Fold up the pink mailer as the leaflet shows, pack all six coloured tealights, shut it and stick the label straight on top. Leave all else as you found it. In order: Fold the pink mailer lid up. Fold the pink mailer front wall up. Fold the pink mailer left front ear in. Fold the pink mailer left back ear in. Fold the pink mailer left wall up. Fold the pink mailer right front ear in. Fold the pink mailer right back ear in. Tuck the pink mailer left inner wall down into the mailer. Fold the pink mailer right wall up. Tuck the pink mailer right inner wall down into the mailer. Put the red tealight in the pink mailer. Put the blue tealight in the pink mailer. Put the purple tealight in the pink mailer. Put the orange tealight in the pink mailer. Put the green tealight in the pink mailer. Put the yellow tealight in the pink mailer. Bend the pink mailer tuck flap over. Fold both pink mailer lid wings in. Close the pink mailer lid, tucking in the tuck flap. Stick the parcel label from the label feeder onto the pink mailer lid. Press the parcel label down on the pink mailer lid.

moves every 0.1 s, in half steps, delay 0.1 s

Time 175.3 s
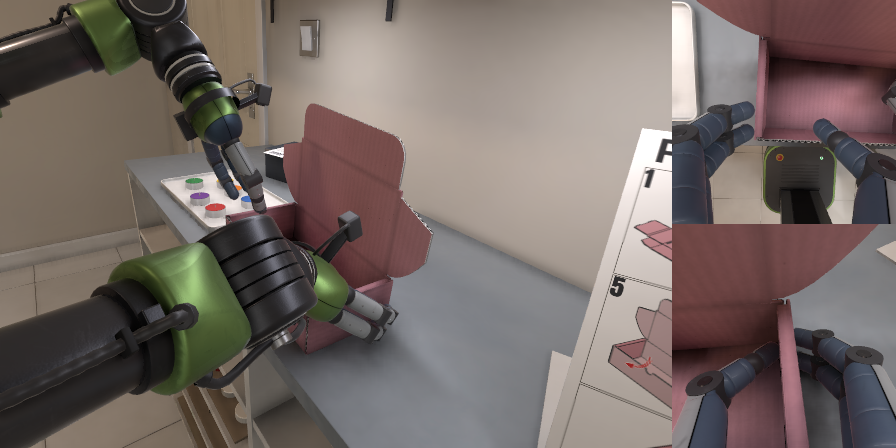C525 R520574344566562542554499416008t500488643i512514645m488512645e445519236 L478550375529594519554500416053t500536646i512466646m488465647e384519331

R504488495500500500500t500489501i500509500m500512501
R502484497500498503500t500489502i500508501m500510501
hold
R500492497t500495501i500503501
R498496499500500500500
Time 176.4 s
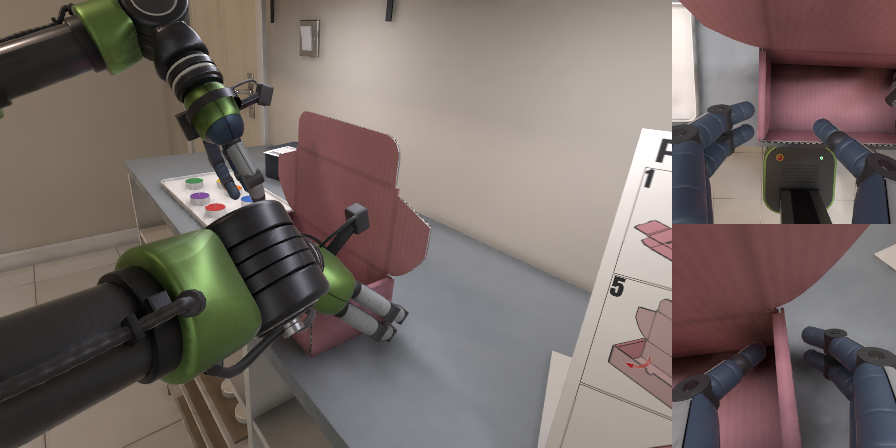C525 R521572343565563542555500416034t500474645i512525647m488525646e445519236 L478550375529594519554500416053t500535646i512466646m488465647e384519331

R469444478488492519500 Li500501500m500501500
R459434471485492523500
R451428462479496527500
R451428455478496526500
R465436443476490512500
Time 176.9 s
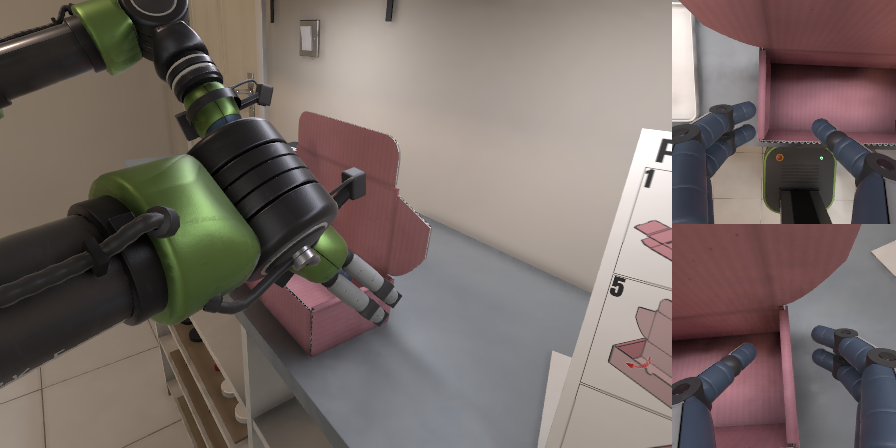C525 R515562339555573540559500419050t500466645i512533647m488533646e443519234 L478550375529594519554500416050t500534646i512467646m488467647e384519331

R484446432476482495500
R498454423477474480500
R507458422479470474500
R508460420479468471500
R511460420479466471500
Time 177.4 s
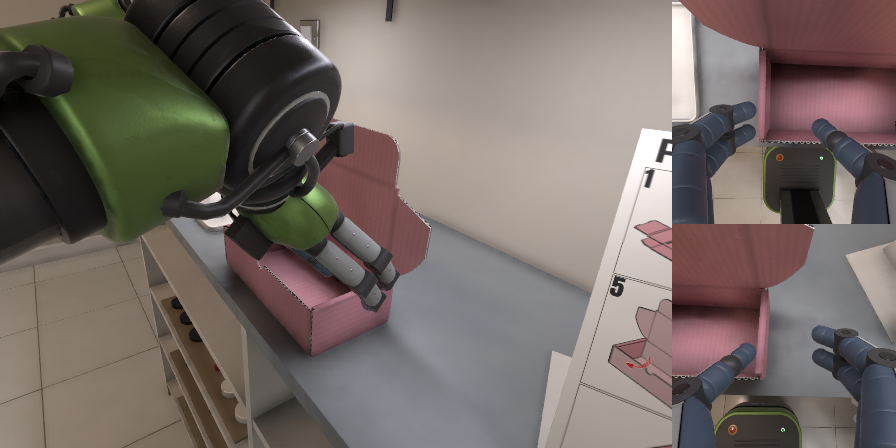C525 R511551327552578535568486428050t500466645i512533647m488533646e438518229 L478550375529594519554500416050t500534646i512467646m488467647e384519331

R509460419477466470500
R511460420477466470500
R508460420477468470500
R510460422479468471500
R509460419479468471500
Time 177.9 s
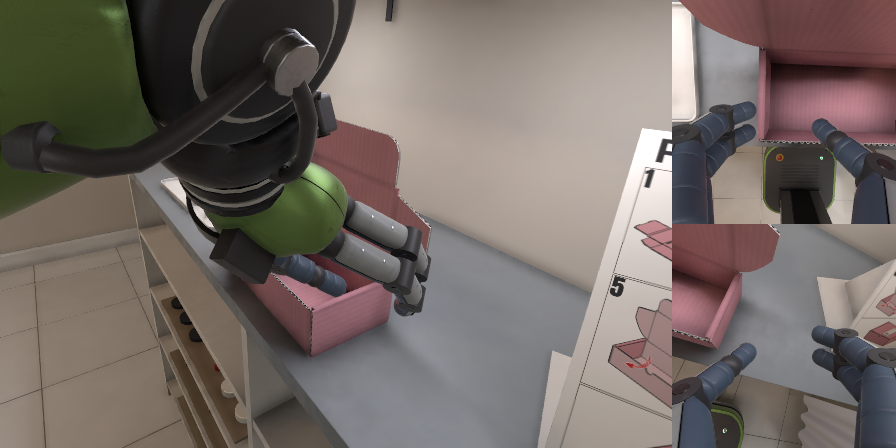C525 R514543311559572537577463449050t500466645i512533647m488533646e431516226 L478550375529594519554500416050t500534646i512467646m488467647e384519331

R508462423479470474500
R505472444485478481500
hold
hold
hold
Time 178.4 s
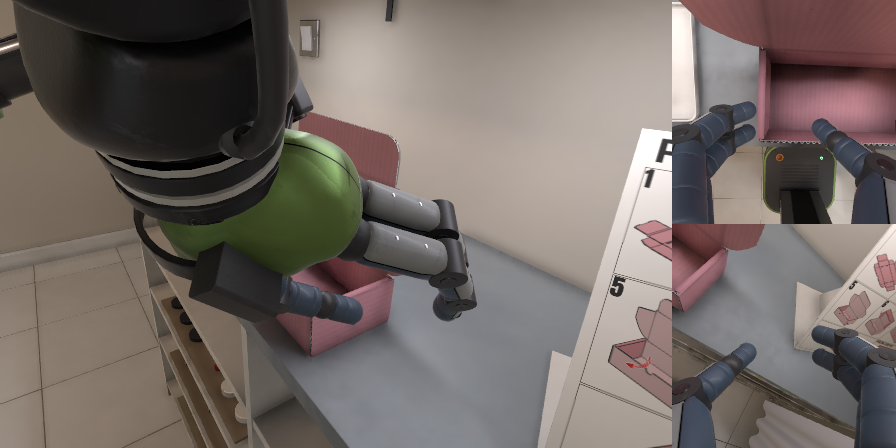C525 R516537298563566541578446468050t500466645i512533647m488533646e424514226 L478550375529594519554500416050t500534646i512467646m488467647e384519331

R500498497498500499500
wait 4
L497498498
R498498499 L494498498
L492498497
L494498498
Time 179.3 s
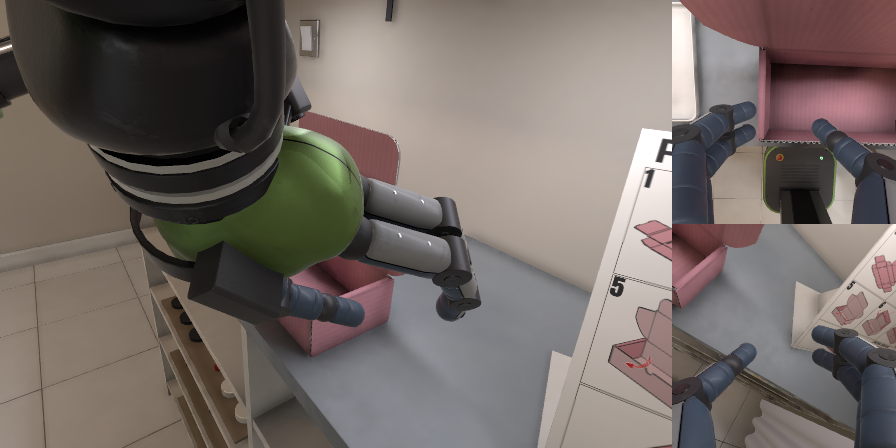C525 R516537298563566540577445469050t500466645i512533647m488533646e424514226 L478550375529594519554500416050t500534646i512467646m488467647e384519331

R497498498
hold
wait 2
B500501500
B500509500
B500522500
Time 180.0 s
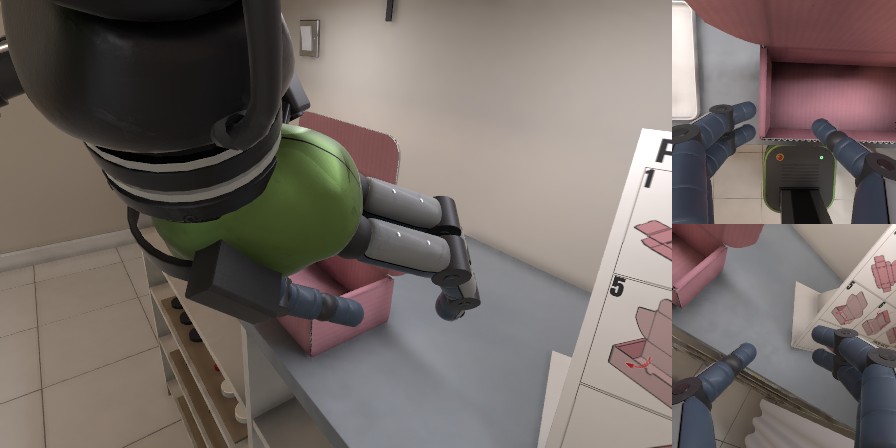C525 R516536298563566540577445469050t500466645i512533647m488533646e424514226 L477550375529594519554500416050t500534646i512467646m488467647e383519331

B500533500
B500533500
B500522500
hold
hold
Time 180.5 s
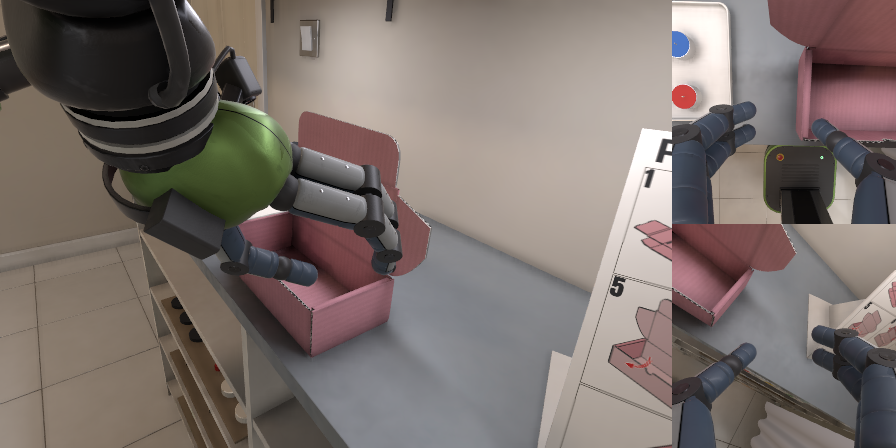C525 R506536310564566540577444470050t500466645i512533647m488533646e416514236 L468551387529594518555499416050t500534646i512467646m488467647e376519341

hold
hold
hold
hold
hold
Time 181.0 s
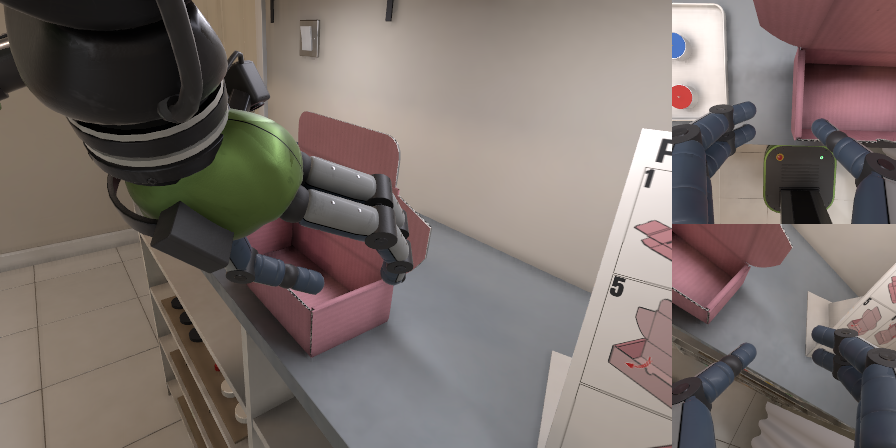C525 R509537307563566540578445469050t500466645i512533647m488533646e416514236 L470550384528594519554501416050t500534646i512467646m488467647e376519341

hold
hold
hold
hold
hold
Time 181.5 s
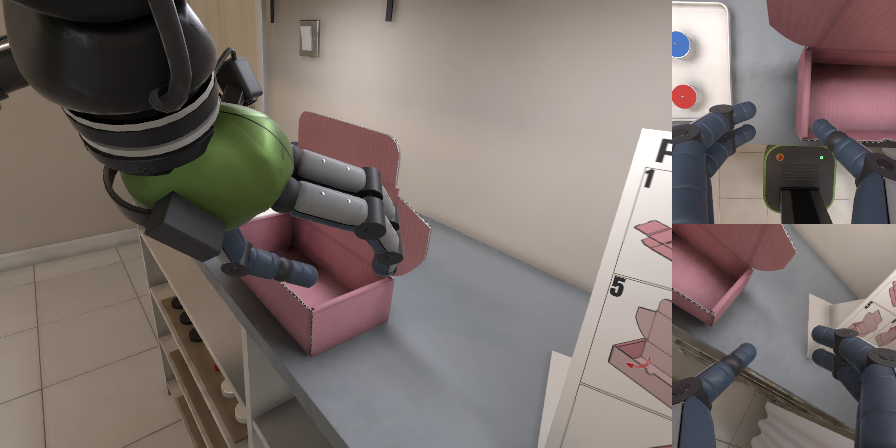C525 R508536308563566540577445469050t500466645i512533647m488533646e416514237 L469550386529594519554500416050t500534646i512467646m488467647e376519341

hold
L504510488498488503500t500499500m500501500
L508520483495478506500
L493524512493476510500
L472520557492480507500
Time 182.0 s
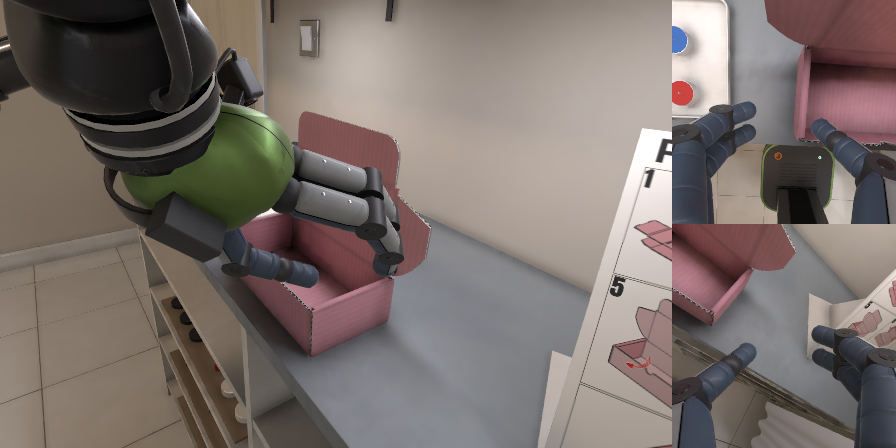C525 R508536308563566540577445469050t500466645i512533647m488533646e416514237 L470552385526595519558500419050t500534646i512467646m488467647e375519341

L453514595492486507500
L442514612494488505500
L438512617495488506500
L438512617495488506500
L440512615496488509500
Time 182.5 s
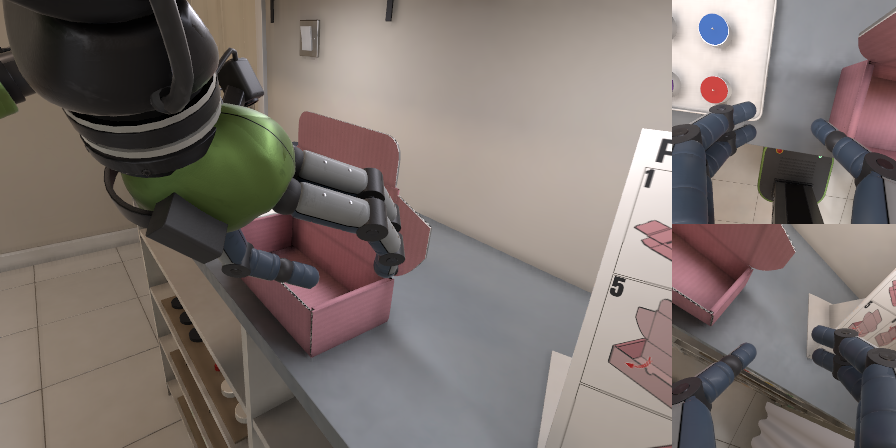C525 R508536308563566540577445469050t500466645i512533647m488533646e416514237 L462555400520597517567499426049t500533646i512467646m488467647e379519345

L442510609494490508500
L456506580498492506500
hold
hold
hold
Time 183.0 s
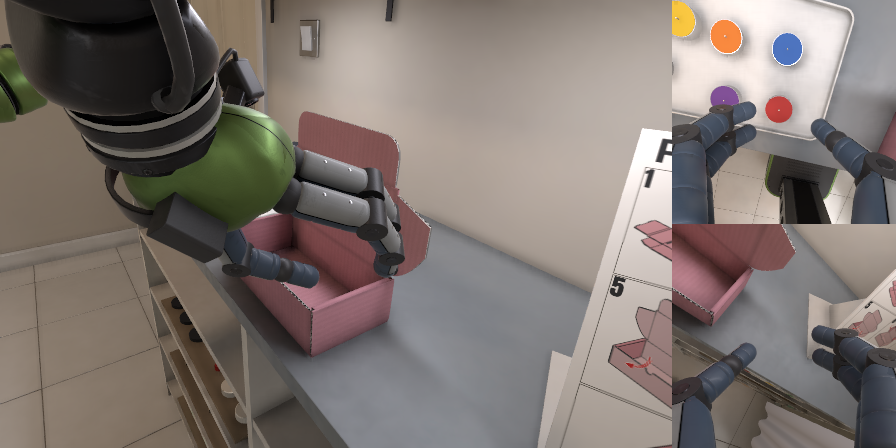C525 R508537308563566540577445469050t500466645i512533647m488533646e416514237 L452558419515598515572499430049t500533646i512467646m488467647e383518353

hold
hold
L500500500
hold
L498516499t500505500i500496500m500496500
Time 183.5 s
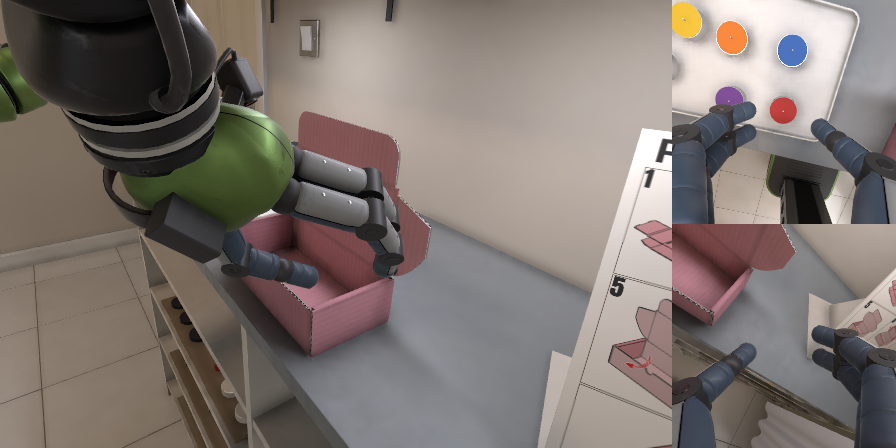C525 R508536308563566540577445469050t500466645i512533647m488533646e416514237 L452557420515598515572500430049t500533646i512467646m488467647e383518353

L498546499
L498570499m500496500
L498576499
L498568499
L498558499
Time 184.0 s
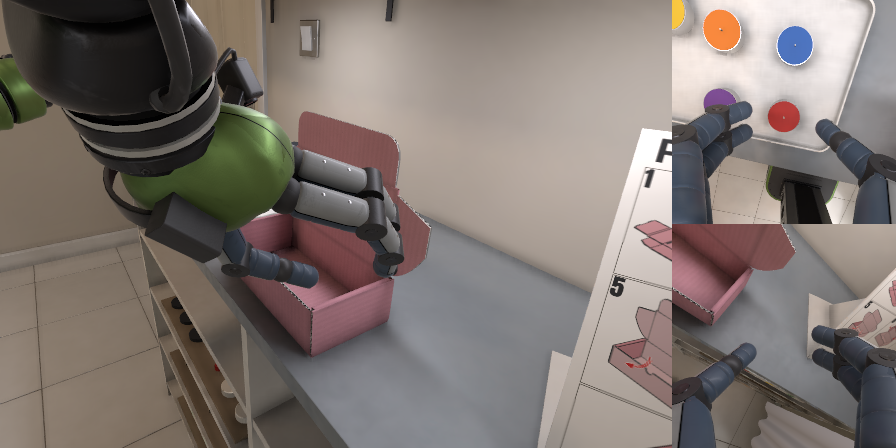C525 R508536308563566540577445469050t500466645i512533647m488533646e416514237 L452566420514598515572500430057t500538646i512464646m488464647e383518352

L497542498
L498526499500500500500
hold
hold
L500502497
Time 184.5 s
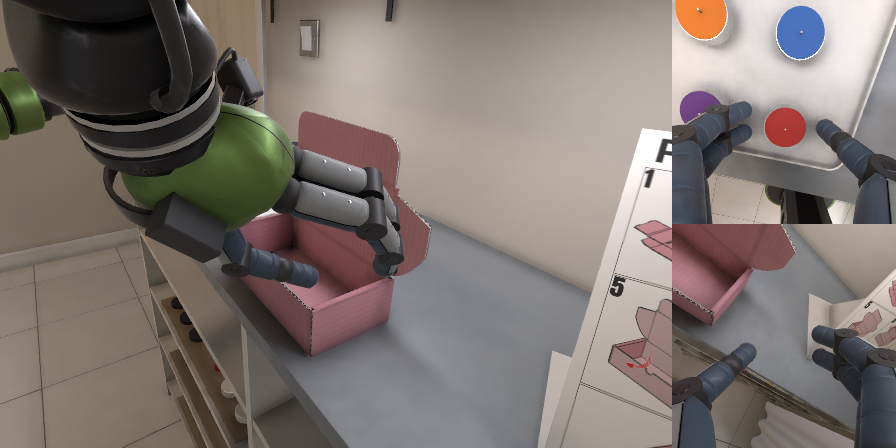C525 R508536308563566540577445469050t500466645i512533647m488533646e416514237 L452574420514598515572500431058t500538646i512463646m488463646e383518352

hold
hold
Lt500495499i500505500m500505500
hold
Lt500495500
Lt500495500i500505500m500505500
